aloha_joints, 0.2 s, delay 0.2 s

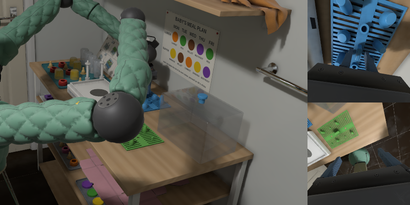R joints 117 44 -86 117 -63 101 -104, 600 -130 313, 0 0 -100, 0 -100 0, 110. L joints -51 141 35 96 120 -62 138, 825 330 41, 0 0 -100, 98 22 0, 34. Torso joints 475. Camera 257 -1306 798, 33 85 -42, 94 -31 10
[-0.896, 2.469, 0.609, 1.676, 2.089, -1.082, 2.411, 0.31, 2.034, 0.775, -1.492, 2.038, -1.096, 1.765, -1.818, 1.00, 0.475]

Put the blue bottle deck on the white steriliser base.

[-0.912, 2.472, 0.603, 1.678, 2.079, -1.062, 2.416, 0.31, 2.034, 0.775, -1.492, 2.039, -1.096, 1.764, -1.817, 1.00, 0.475]
